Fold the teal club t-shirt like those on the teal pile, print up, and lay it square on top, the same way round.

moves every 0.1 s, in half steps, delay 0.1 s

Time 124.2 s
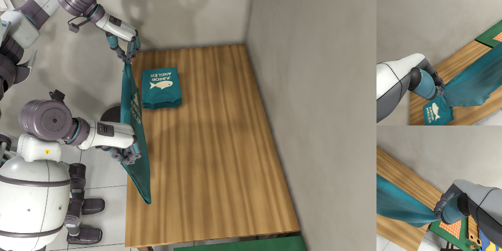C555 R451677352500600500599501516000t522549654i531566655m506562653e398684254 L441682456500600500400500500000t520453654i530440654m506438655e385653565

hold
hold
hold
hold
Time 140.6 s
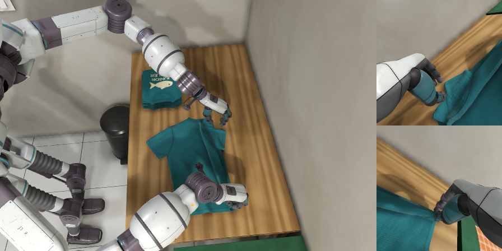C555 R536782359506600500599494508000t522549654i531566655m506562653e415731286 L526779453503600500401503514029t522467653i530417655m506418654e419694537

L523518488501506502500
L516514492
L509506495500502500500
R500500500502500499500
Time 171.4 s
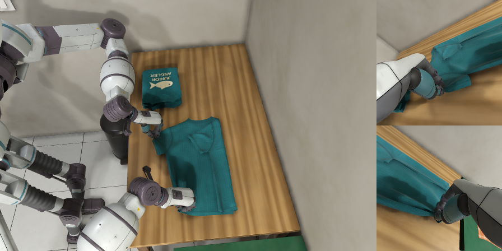C555 R487783356501600500600499508000t522548654i530565655m509562655e389726262 L454781440500600500409500458000t521452654i531437655m506438654e404721541

hold
hold
hold
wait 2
R500500500501500502500 L506488500499502503500
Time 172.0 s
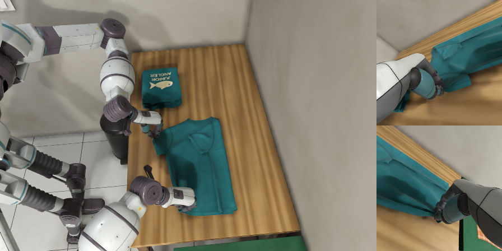C555 R488783356500600500600500508000t522548654i530565655m509562655e390725263 L454781439500600500409500458000t521452654i531437655m506438654e404721541

R502498499499500504500 L513476502497506505500
R504498501500500506500 L522466503498508507500
R504500501499500509500 L527464504496508508500
R506500500499500511500 L531462504495510510500e506466513
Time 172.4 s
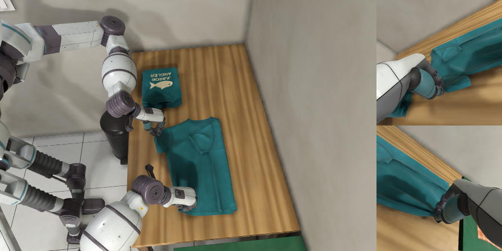C555 R488782357496600500600504508000t522548654i530565655m509562655e391725263 L457776440497600499408496461000t521452654i531437655m506438654e405719542

R506500500499500511500 L534464506495510510500e508462512
R507498502500500513500 L540466506495512510500
R506500500499500515500 L546472506496512512500
R511498501499500515500 L554474505496514514500
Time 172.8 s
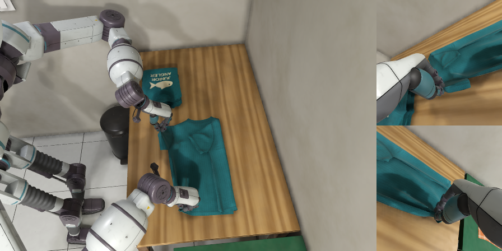C555 R489782357488599499599512508000t522548654i530565655m509562655e394725265 L464769441489599496406488469000t521452654i531437655m506438654e406712544

R511500501499500515500 L561476505496514514500
R511500501499500515500 L567480505494514515500
R510500499497500518500 L570486506495514516500e523476486
R511500501497500518500 L570490506497516516500
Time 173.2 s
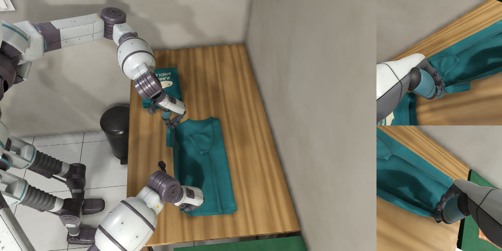C555 R490782356477597498597523508000t522548654i530565655m509562655e399726269 L476764442477597495405477479000t521452654i531437655m506438654e409708543

R513502500499500517500 L570496506497516516500
R513504500499500515500 L568508507497516516500
R511502501499500515500 L567516505497516516500
R511504503499500515500 L563526504499516515500
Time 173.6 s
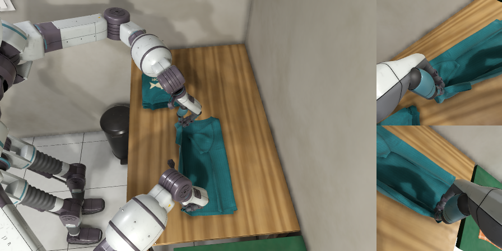C555 R492782357465594497593535508000t522549654i530565655m509562655e404726273 L490764443465594497407465491000t521452654i531437655m506438654e415704537

R513504502499500515500 L558528504498514513500e531500460
R511506501499500515500 L552530504499514511500
R511506501499500515500 L546530504499514511500
R509506501498500513500 L539534502501512510500
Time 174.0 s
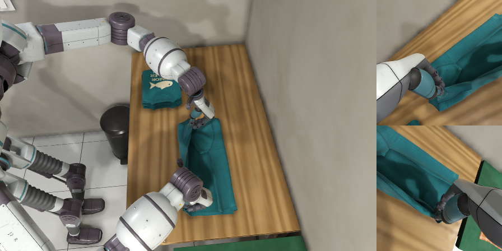C555 R494783357455589497589545507000t522549654i530565655m509562655e409726278 L501770444455589500411455501000t521452654i531437655m506438654e422705529

R509506501498500513500 L534534501501510510500
R506506500497500511500 L530536503501510508500
R507506502499500511500 L525536500500510506500
R506506500499500511500 L522534501502508506500
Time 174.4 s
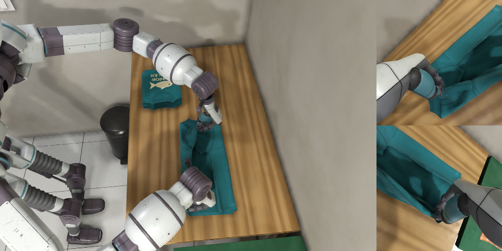C555 R495784357447585496585553507000t522549654i530565656m509562655e414727282 L508777444448585504415448508000t521452654i531437655m506438654e426707521

R506506500499500509500 L516532499502506506500
R504506501498500507500 L515530499501504504500
R503504501500500506500 L510526499501504504500
L504514501
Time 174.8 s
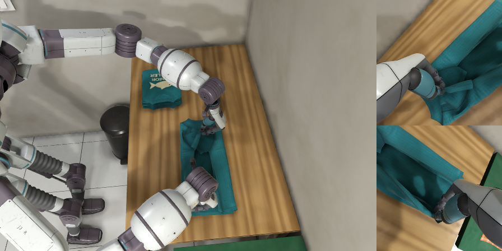C555 R496785357442581495581559507000t522549654i530565656m509562655e417727286 L511784444445583507418444511000t521451654i531437655m506438654e430710513

hold
R500500500
hold
hold
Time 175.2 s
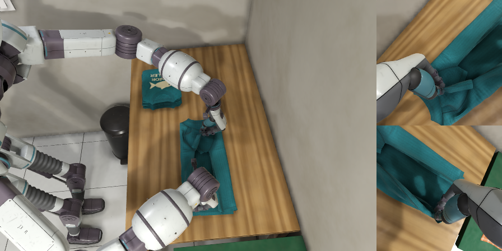C555 R496785357441581496581559507000t522549654i530565656m509562655e417727286 L511785444444583508418444511000t521451654i531437655m506438654e430710513

hold
hold
R504500499e506492500 L502500499
R510500499 L506500500
R515500499 L509500501
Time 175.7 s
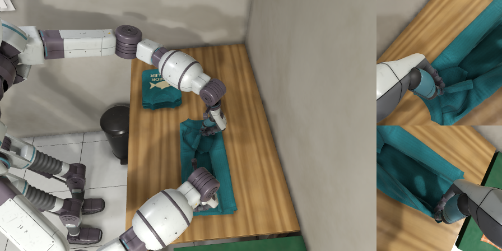C555 R497785357441581495580559507000t522549654i530565656m509562655e417727286 L511785444445583508418444511000t521451654i531437655m506438654e430710513

R517502501 L509502501e505492496
R517502501 L509502501
R517500501 L509502501
R515500499 L506502500
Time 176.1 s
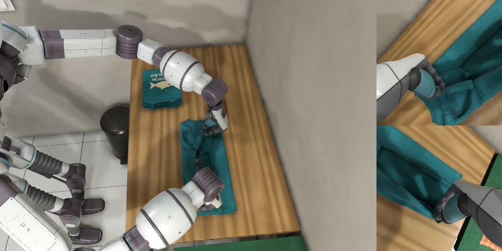C555 R500786357441581495580559507000t522549654i530565656m509562655e419726288 L513785445444583508418444511000t521451654i531437655m506438654e431709512

R513500500 L506502500
R508500499
hold
hold
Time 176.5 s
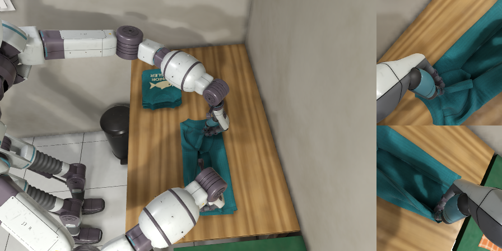C555 R503786357441581495580559507000t522549654i530565656m509562655e421726290 L514785445444583508418444511000t521451654i531437655m506438654e431709510

hold
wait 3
R500498500500500494500t504538482i498475488m497488493 L498498501498500494500t505464483i498523488m501510494
R497498499501500489500t502519491i499490494m497500496 L498498501498500488500t503482492i498508495m500499498
R497496499501500485500t500494498i499510499m498514499 L496498501499500484500t501506498i499487500m500485500
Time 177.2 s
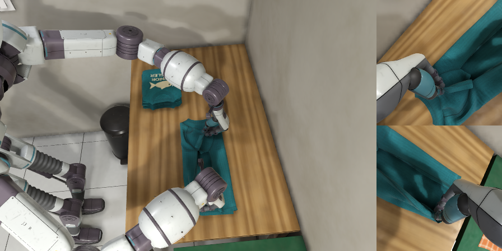C555 R503786357442582496581558507000t521549654i530565656m508561655e420726289 L514785445446584507417445512000t521451654i530437655m506438654e431709511

R497494499502500480500t501482500i499519501m501521502 L496498501498500482500t501517500i500481500m500481500
R499496498503500476500t501479501i500518500m501520502 L496500501497500478500t502520501i501481499m500481500
R500500500501500472500t500486501i500511500m500511501 L498500501495500472500t500514502i500489500m500491501
R504502501502500468500t500496500i500502499m500504500 L500502500494500468500t500504501i500497500
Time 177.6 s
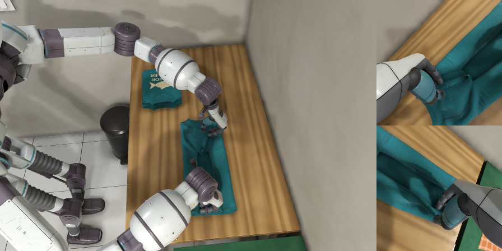C555 R503785357454589496588546507025t522536653i530582656m506580655e416727284 L514785445457590506411457512025t522464653i530419655m506419654e427710518

R507504502503500465500 L504502501494500468500
R515504499504500463500m500499500 L511504501496502470500t500499500i500501500e473510534
R522506501503500465500i500499500 L518504496496504470500i500501500e478508524
R528506501503500470500 L526504496495504472500
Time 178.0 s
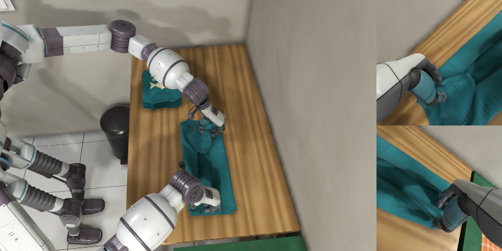C555 R506786357480598498598520508032t522532653i530584655m506584655e406729277 L517786445481598503403481514032t522468654i530416655m506416655e420713528

R535506503502500474500 L532506496494502477500
R537508503501500478500 L537506496496500480500
R541502503503500484500 L538502494497500484500
R541498503501500491500e515500512 L540496495499502490500
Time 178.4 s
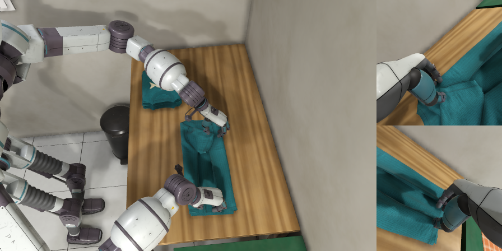C555 R513787358495600499600505508031t522532653i530584655m506584655e405730277 L523787443495600500401496516032t522468654i530416655m506416655e418716528

R541494503 L540494495501504496500
R543484503499494498500 L539482491499506498500
R540470499502488499500 L535472491500508500500
R534456495502480499500 L525456487500514500500e520470489
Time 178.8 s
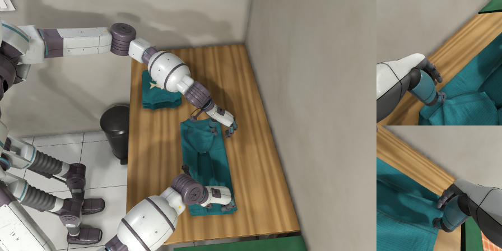C555 R522785358499600500600501510031t522532653i530584655m506583655e409730280 L532785442500600500402500518032t522468654i530416655m506416655e421716524

R528446491500474500500 L513444481500522500500e516464497
R522444489499470498500 L501438477499524498500e510466505
R516448491502470499500 L492444475500522500500e506472506
R509468495502480499500 L491464484500514500500
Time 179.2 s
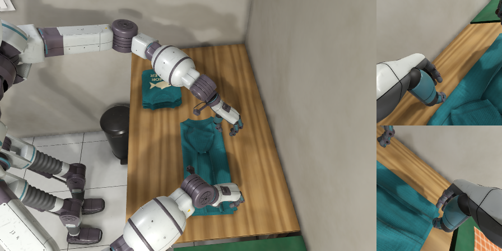C555 R528775357500600500596500527031t522532653i530584655m506583655e412724279 L535775438500600500405500531032t521468654i530416655m506416655e424709523

hold
hold
hold
R500498500500500500500
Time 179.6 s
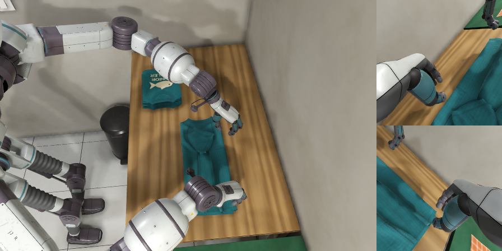C555 R529771356500600500594500535031t522532653i530584655m506583655e413722278 L534770436500600500407500537032t521468654i530416655m506416655e425707524

hold
R496500499500498500500t500497500i500503500m500503500 L500500494500504500500t500503500i500497500m500497500
R491500499500492500500 L501498485500508500500
R489500497500488500500m500503500 L502498474500512500500
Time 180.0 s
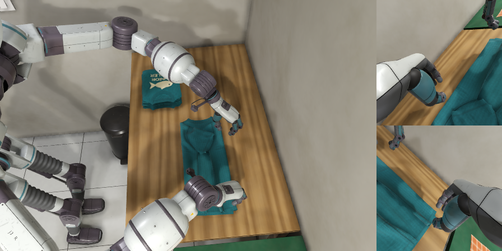C555 R529771356500600500593500536032t522531653i530584655m506584655e413722278 L534770436500600500408500538033t521469654i530416655m506415655e425707523

R486498496500484500500 L502496468500514500500
R482500497501482502500 L501498464500516500500
R480498496501480502500 L501496458500518500500
R480498496500478500500 L501496453500520500500
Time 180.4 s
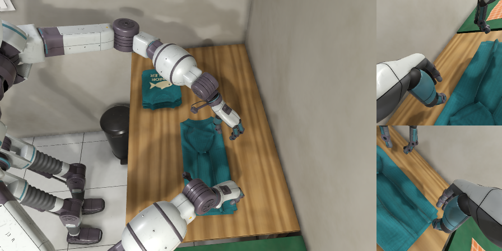C555 R526771356500600500589500545037t521529653i530587655m506587655e411721276 L534770430500600500412500547038t521471654i530413655m506413655e427707520

R478498497500476500500 L501496451500522500500e518494471
R476500497501474502500 L499498448500524500500e519494468
R476500497503474501500 L501500447500524500500e518498465
R476500497502472499500 L500502443500524500500e518504458
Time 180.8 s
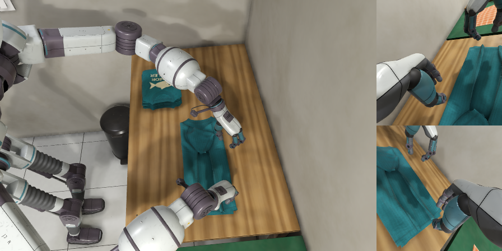C555 R521771355500600499580500560037t521529653i530587655m506587655e409720273 L534769420500600500420500560038t521471654i530413655m506413655e431706514

R474500498500470500500 L501500441500526500500e518504454
R472500497501468502500 L500498437498528501500e519504449
R472500497501468502500 L499500435498528501500e520504447
R472500499501468502500 L499502435500528500500
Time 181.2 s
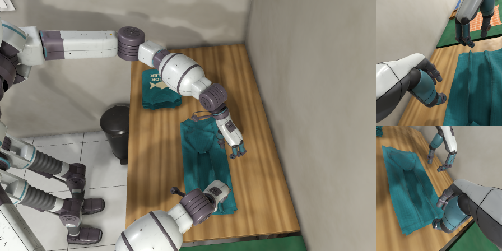C555 R515771355500600500564500577037t521529653i530587655m506587655e407718270 L534769406500600500435500576038t521471654i530413655m506413655e436707501

R471504501501466502500 L498504431500528500500
R469506502501464502500 L499506429500530500500
R470508504501462502500e503498501 L499508427500530500500
R470510504501464502500 L497512427500530500500
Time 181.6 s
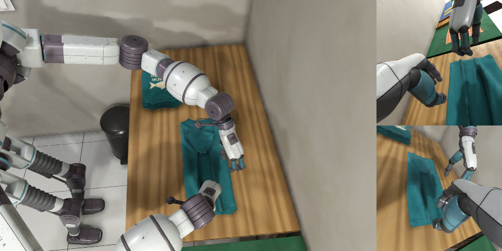C555 R510771355500600500545500589037t521529653i530587655m506587655e406718270 L534769394500600500450500586038t521471654i530413655m506413655e438708491

R472510505501466502500 L498512429499528498500
R473512507501468502500 L497514435500526500500
R477510508501470502500 L497512442500524500500
R481512506500474500500 L497514448500520500500e506494430
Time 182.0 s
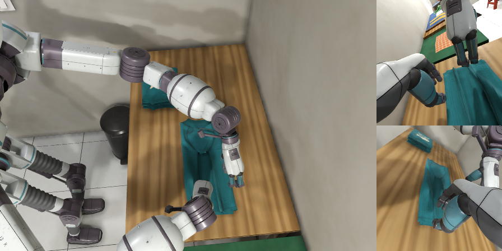C555 R504773356500600500522500598037t521529653i530587655m506587655e407719271 L533772379500600499469500595038t521471654i530413655m506413655e441710474

R485512505500478500500 L499516454502516499500
R489514504501480502500 L502514461501514497500
R491514503501484502500 L499518466500512500500e504490448
R491516505500486500500 L499522473500510500500e504482454
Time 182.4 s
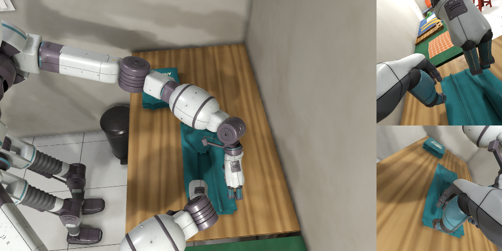C555 R500776357500600501503499600037t521529653i530587655m506587655e408721273 L533776368500600500482500598038t521471654i530413655m506413655e442709458

R492516503498488501500 L503520476500510500500e501480453
R494514502498490501500 L501520478499508498500e500490456
R494516502500492500500 L501520483500506500500e497498461
R497512503500494500500 L501516485500504500500e496500463
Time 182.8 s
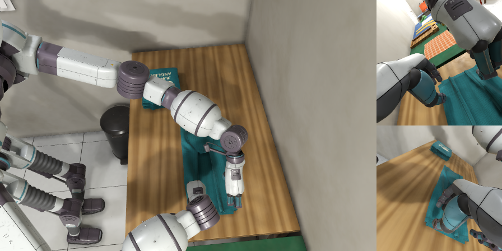C555 R499779357500600500496500600037t521529653i530587655m506587655e409722275 L533780364500600499488501599038t521471654i530413655m506413655e442706451

R497512503500496500500 L501516489502504499500
R499506504500496500500 L499510492
hold
R500502500
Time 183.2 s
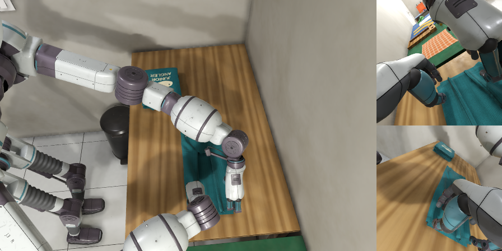C555 R498782358500600500492500600037t521529653i530587655m506587655e410723276 L533783362500600500491500600038t521471654i530413655m506413655e441707444

L500500500
hold
hold
hold
L502500499
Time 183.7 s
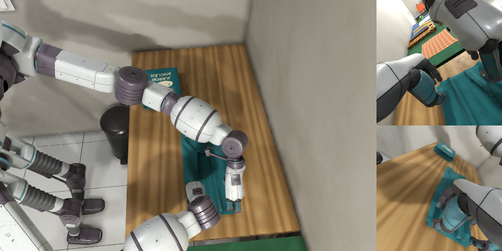C555 R498782358500600500492500600037t521529653i530587655m506587655e410723276 L533783361500600500491500600038t521471654i530413655m506413655e441707444

hold
hold
hold
R500504500 L500504500
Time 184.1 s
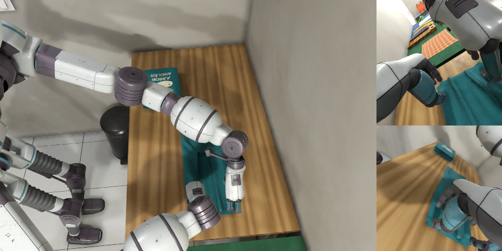C555 R498782358500600500492500600037t521529653i530587655m506587655e410723276 L533783361500600500491500600038t521471654i530413655m506413655e441706444

R501508502 L500508500498500501500
R501512502503500501500 L500514500
R501514502 L501516502
R500518500 L500518500497500499500
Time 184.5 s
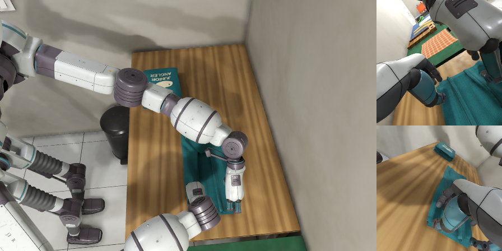C555 R498784358499600501492499600037t521529653i530587655m506587655e410724276 L534785361500600499491501600038t521471654i530413655m506413655e441708442

R498518501502500499500 L500518500
R499520503504500499500 L501518502
R501518502 L501516502498500501500
R501518502503500501500 L500518500
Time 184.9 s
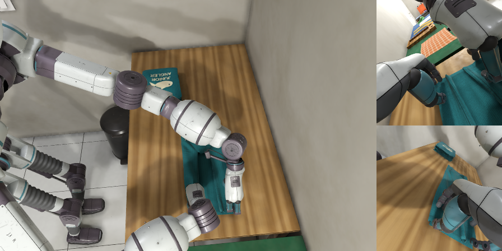C555 R498787359500600503492497600037t521529653i530587655m506587655e409726277 L534788362500600498491502600038t521471654i530413655m506413655e440709441

R501516502 L500518500
R501514502502500499500 L500514500
R500510500 L501510502497500499500
R500508500
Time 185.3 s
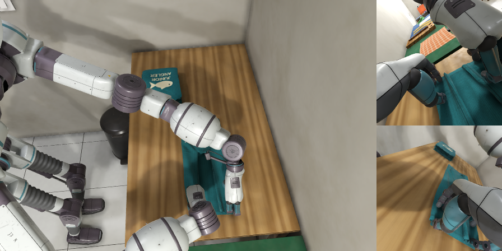C555 R499790359499600504492496600037t522529653i530586655m506587655e409727278 L534791361500600497491503600037t522471654i530413655m506413655e439710438

hold
L500508500
hold
L500506500
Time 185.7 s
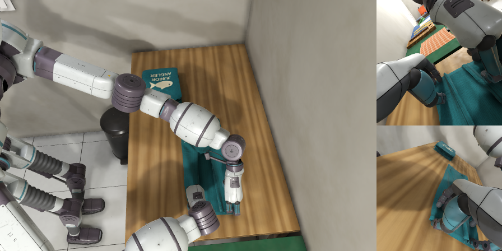C555 R499790359500600504492496600037t522529653i530586655m506587654e409727278 L533791361501600496491504600038t521471653i530413655m506413655e439711439

Ri500501500 Lt500500499
Rt500501500i500499500m500499500 Lt500497500i500501500m500502500
Rt500505500i500495500m500495500 Lt500494500i500505500m500505500
Rt500504500 Lt500495500m500505500
Rt500504500i500495500m500495500 Lt500495500i500505500m500506500
Rt500504500i500495500m500495500 Lt501495500i500505500m500506500
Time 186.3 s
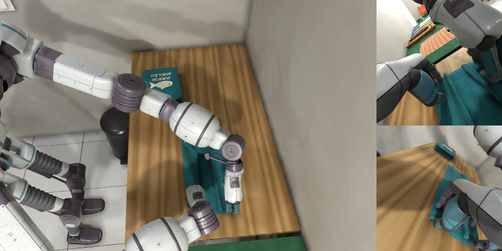C555 R499790359500600504492496600031t522532653i530583655m506583655e409728278 L533791362501600496491504600031t521468653i530417655m506417655e439711439

Ri500495500m500495500 Li500505500m500506500
Rt500504500i500495500m500495500 Lt500495500i500505500m500506500
Rt500504500i500494500m500495500 Lt500494500i500505500m500506500
Rt500504500i500494500m500495500 Lt500494500i500505500m500506500
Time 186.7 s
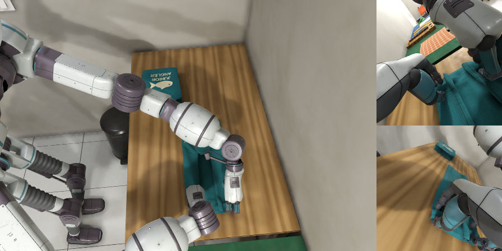C555 R499790359500600504492496600022t522535653i530577655m506578655e409728278 L533791361501600496491504600021t521465654i530423655m506424655e439711439

Rt500504500i500494500m500495500 Lt500494500i500506500m500506500
R499508498501500502500t500505500i500494500m500495500 Lt500493500i500506500m500506500
Rt500505500i500493500m500495500 Lt500493499i500506499m500506499
Rt500505500i500493499m500494500 Lt501492499i500507499m500506499
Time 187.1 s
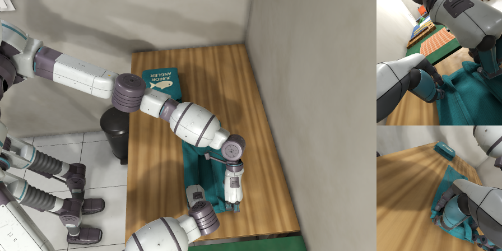C555 R499790359500600504492496600012t521539653i530571655m506572655e409728278 L533791361501600496491504600009t521459654i530429655m506431655e439711439

Rt500506500i500492499m500494500 Lt501492499m500506499
Rt500507500i500493499m500494500 Lt501498499i500506500m500505500
Rt500502499m500494499 Li500506499
Rt501509498i500493498m500496498 Lt501491497i500506498m501503498
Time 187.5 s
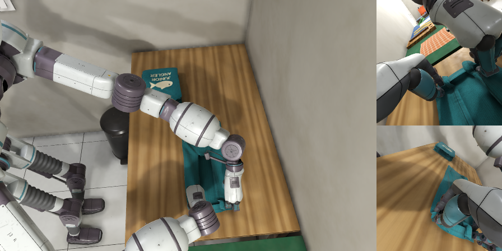C555 R499790359499600504492496600004t521541654i530565656m506567656e409728278 L533791361501600496491504600002t521457654i530433656m505436655e439711439

Rt502524492i499484494m500492496 Lt503475492i499512494m501507496
Rt504537485i498476489m501489494 Lt505462486i499520490m501511494
Rt505543481i498473487m501487493 Lt506458481i499525487m501514492
Rt505542481
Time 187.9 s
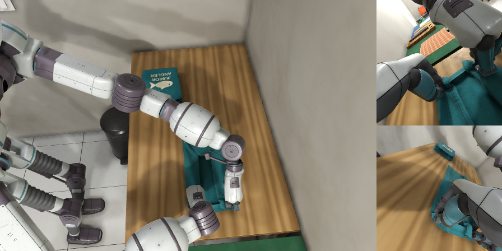C555 R499790359499600504492496600000t521542654i530562655m506563654e409728278 L533791361501600496491504600000t521455654i529435655m506437655e439711439

R498508501
hold
R500508500t506542481 Lt505460481
hold
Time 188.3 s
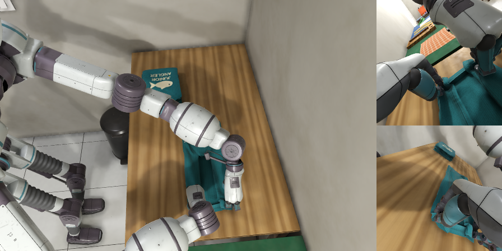C555 R498790359499600504492496600000t521543654i529562655m504562654e409728278 L534791361501600496491504600000t522454653i529434655m504441653e439711439

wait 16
R498498501e501492496 L501498502
R499488503 L499490504
R501478504 L500478506
R501470508500500500500m502489494 L500472506
